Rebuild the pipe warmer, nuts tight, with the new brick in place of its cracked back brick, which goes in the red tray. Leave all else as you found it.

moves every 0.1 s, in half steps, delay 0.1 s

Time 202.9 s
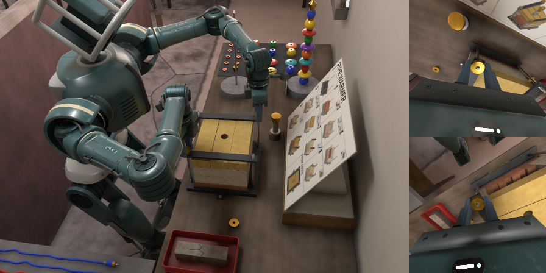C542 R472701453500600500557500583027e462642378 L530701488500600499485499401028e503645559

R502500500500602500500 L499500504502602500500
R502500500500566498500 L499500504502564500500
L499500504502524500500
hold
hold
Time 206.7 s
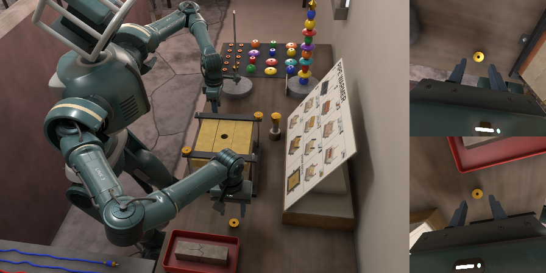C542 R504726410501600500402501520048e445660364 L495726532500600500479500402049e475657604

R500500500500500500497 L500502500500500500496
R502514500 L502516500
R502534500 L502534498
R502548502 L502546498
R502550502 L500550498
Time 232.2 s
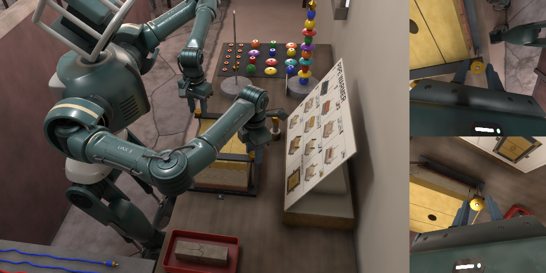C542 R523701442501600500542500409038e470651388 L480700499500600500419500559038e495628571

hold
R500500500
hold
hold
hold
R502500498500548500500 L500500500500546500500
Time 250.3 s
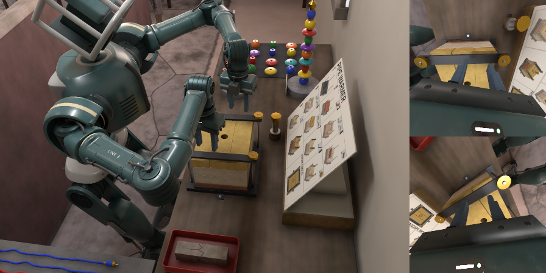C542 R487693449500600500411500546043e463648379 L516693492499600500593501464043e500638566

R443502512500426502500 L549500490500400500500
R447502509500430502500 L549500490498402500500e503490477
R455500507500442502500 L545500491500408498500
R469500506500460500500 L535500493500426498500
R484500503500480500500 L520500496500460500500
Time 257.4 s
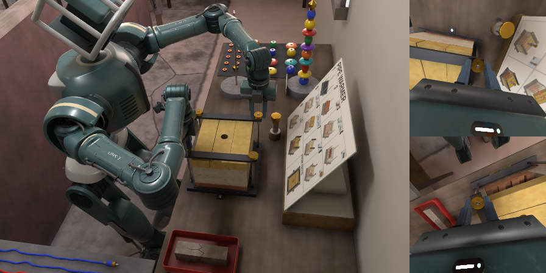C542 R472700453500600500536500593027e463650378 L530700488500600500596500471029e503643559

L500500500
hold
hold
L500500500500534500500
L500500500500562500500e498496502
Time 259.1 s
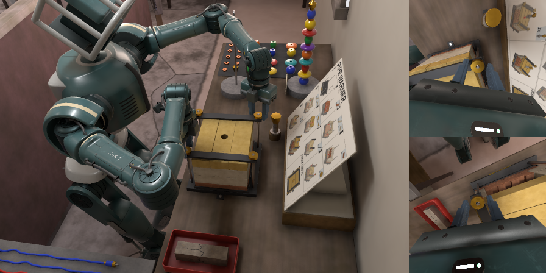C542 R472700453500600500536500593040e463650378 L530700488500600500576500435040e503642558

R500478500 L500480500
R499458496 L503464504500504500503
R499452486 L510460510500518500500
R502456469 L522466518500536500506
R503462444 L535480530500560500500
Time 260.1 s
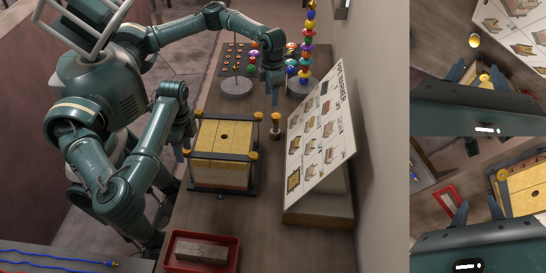C542 R473683431500600501536499593043e443645363 L544692500500600500509500400059e502642562

R503474426 L520552516500534498500
R502482449 L510564508502516498500
R501490473 L503560504
L502544500500502500500
L500522500
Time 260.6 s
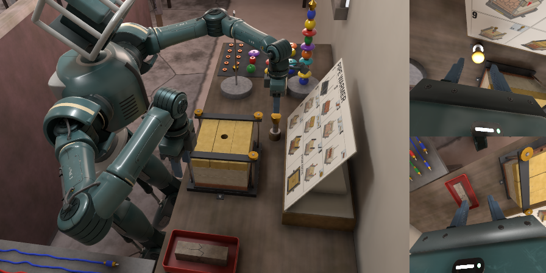C542 R473676413500600500536500593043e430646357 L549705504500600500479500402059e502649563

hold
hold
L500502500500500500496
L500516500
L502532498
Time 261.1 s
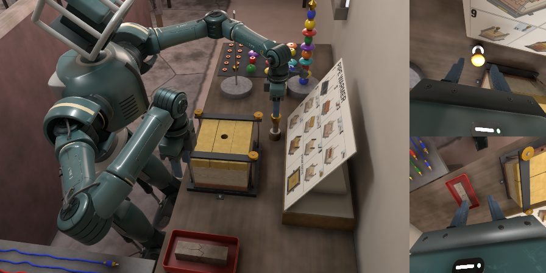C542 R473676413500600500536500593043e430646357 L548708504500600500479500402055e502650563

L502540498
L500540498
L500536498
L500532500
L500518500
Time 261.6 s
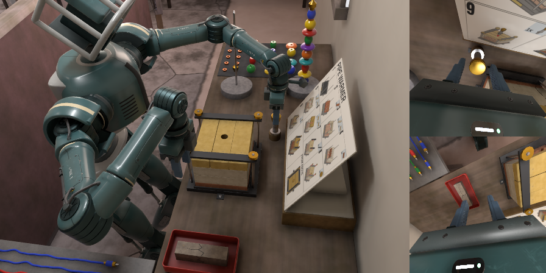C542 R473676413500600500536500593043e430646357 L549718503500600500479500402055e503655563

L500506500
hold
L500500500500500500467
hold
hold
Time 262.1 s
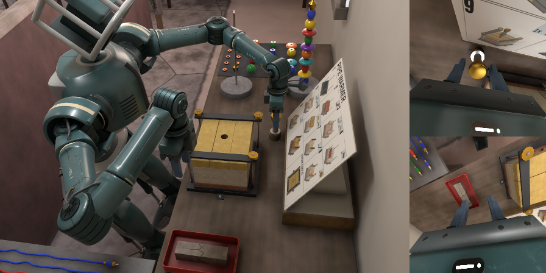C542 R473676413500600500536500593043e430646357 L549720503500600500479500402049e503656562

hold
hold
hold
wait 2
L500482500
Re500500500 L500462500e498474502
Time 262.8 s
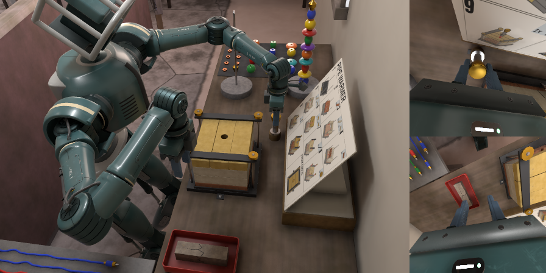C542 R473676413500600500536500593043e430646357 L549720503500600500479500402034e503656562

L500446500
L498436500
L500420500
L500404500
L500394500
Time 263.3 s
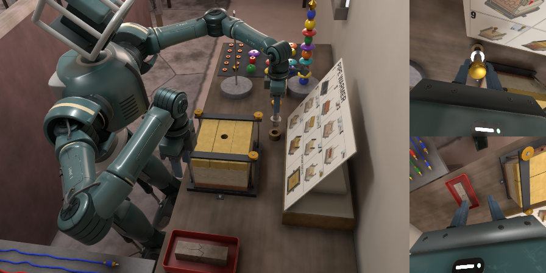C542 R473676413500600500536500593043e430646357 L549702504500600500479500402034e502648563

L498392498
L495400497
L491414494
L481434486
L465456477
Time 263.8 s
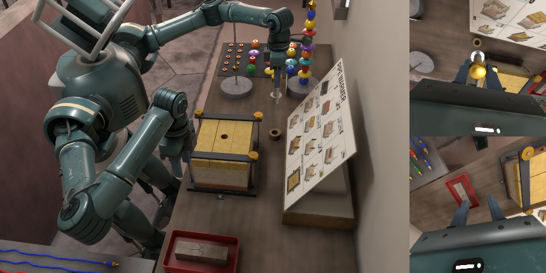C542 R473676413500600500536500593043e430646357 L547676503500600500479500402034e501637561

L445478462
L429490451
L417496443e497486495
L412496440498500500500
L410498439
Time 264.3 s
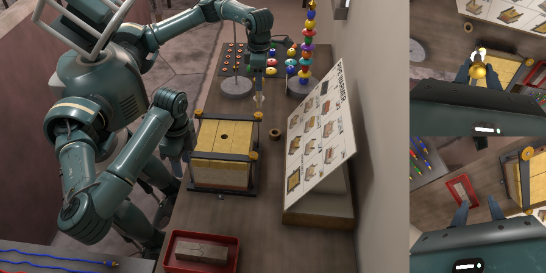C542 R473676413500600500536500593043e430646357 L529672491501600500479501402034e500632559

L410498439
L412498440
L415496442
L429498451
L448498464
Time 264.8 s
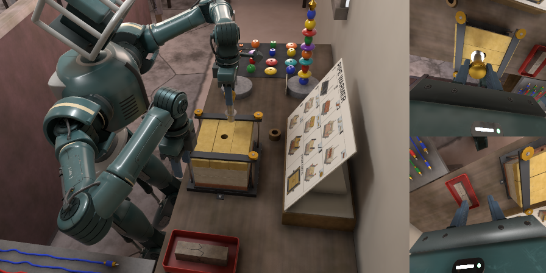C542 R473676413500600500536500593043e430646357 L505671475500600500479500402034e501629550

L472498481
hold
R500500500
hold
L502502500
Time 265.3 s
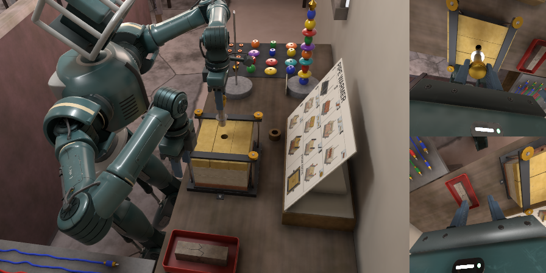C542 R473676413500600500536500593043e430646357 L500671472500600500479500402034e501628546

L502516498
L504530497
L504538497e504512501
L504538497e504512501
L502530498e504512499
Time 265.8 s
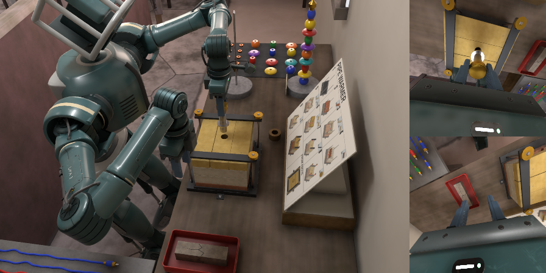C542 R473676413500600500536500593043e430646357 L501678471500600500479500402034e502630546

L502522498e502508500
L500516500
L500512500
L500506500
L500502500
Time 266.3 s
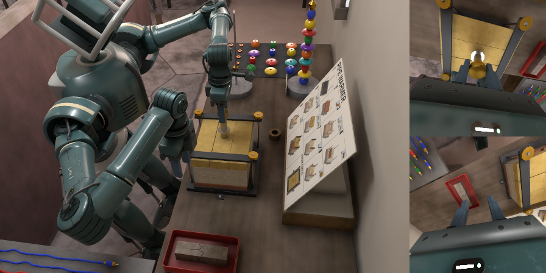C542 R473676413500600500536500593043e430646357 L501684471500600500479500402034e502633546

hold
hold
L500510500
L500522500
L500526500
L500522500
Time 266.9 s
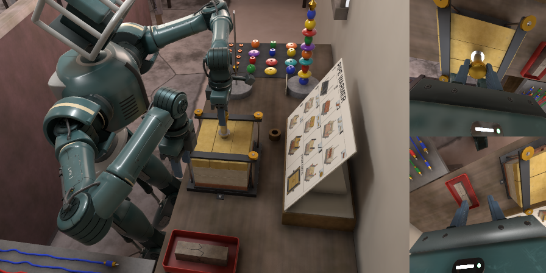C542 R473676413500600500536500593043e430646357 L501687471500600500479500402034e503634546

L500516500
L500510500
L500504500
hold
hold
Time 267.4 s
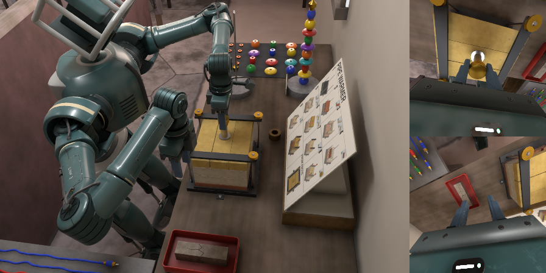C542 R473676413500600500536500593043e430646357 L501691471500600500479500402034e503636546

L500502500
hold
hold
L500504500500500500521
hold
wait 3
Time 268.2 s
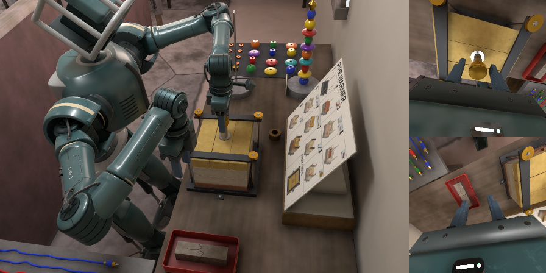C542 R473676413500600500536500593043e430646357 L501691471500600500479500402056e503636546

hold
L500498500
L498480500
L498458502
L499446504
L498442511500500500503
L495452527
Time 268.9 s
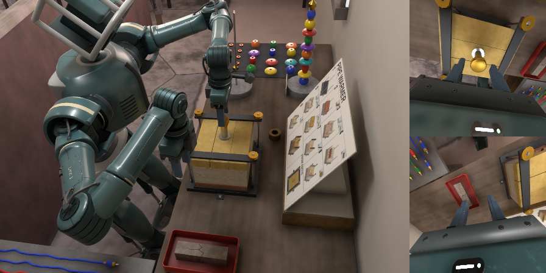C542 R473676413500600500536500593043e430646357 L501684471500600500479500402055e502633546

L490466549500500500505
L486474570
L482478590500500500504
L479478598e472496593
L480478600502500502505e464496595
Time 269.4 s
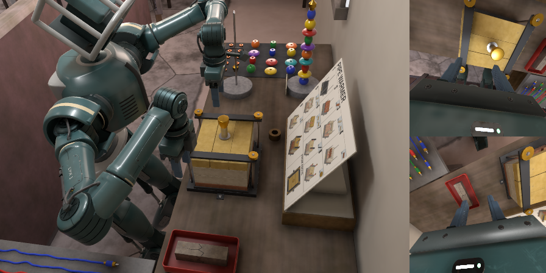C542 R473676413500600500536500593043e430646357 L498674486501600499479500402068e499630561

L480478600
L480478600500500500505
L480480600
L479480598
L482482581502500502500
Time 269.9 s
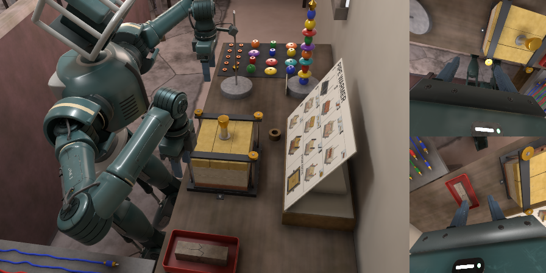C542 R473676413500600500536500593043e430646357 L492668514501600499479499402078e487632587

L488486562e459508547
L495494534
L498498513502500502503
hold
L500500498500500500500
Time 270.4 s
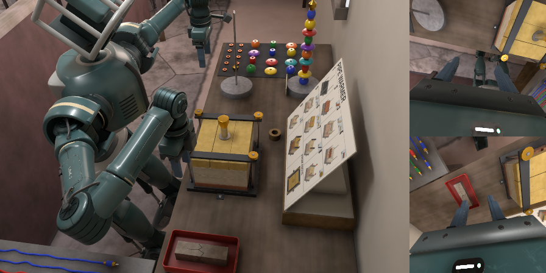C542 R473676413500600500536500593043e430646357 L489665527500600500479500402081e478635598

hold
hold
hold
hold
hold
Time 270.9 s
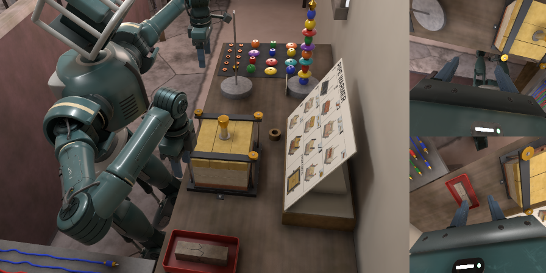C542 R473676413500600500536500593043e430646357 L489665527500600500479500402081e478635598

hold
hold
hold
hold
hold
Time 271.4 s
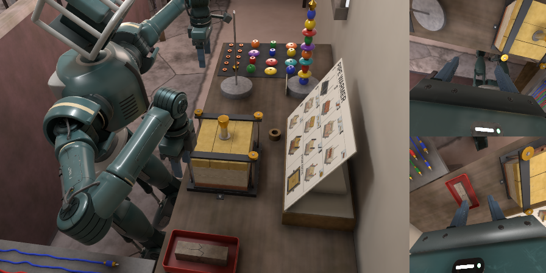C542 R473676413500600500536500593043e430646357 L489665527500600500479500402081e478635598

done
